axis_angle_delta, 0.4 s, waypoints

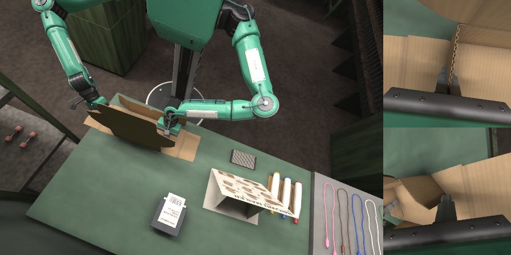R 582 -178 35, 24 54 -81, 0 -83 -55, 0. L 558 131 18, 37 0 -93, 0 -100 0, 3. Base. Camera 866 256 864, -46 -3 -89, -35 92 15

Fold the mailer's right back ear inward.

right position: -3.0 6.8 0.0; rotation: -0.72 -0.59 -0.35 9.2
left position: 0.0 0.0 -1.3; rotation: -0.14 0.80 -0.58 1.7; gripper: 0.0
base: 0.0 0.0 0.1
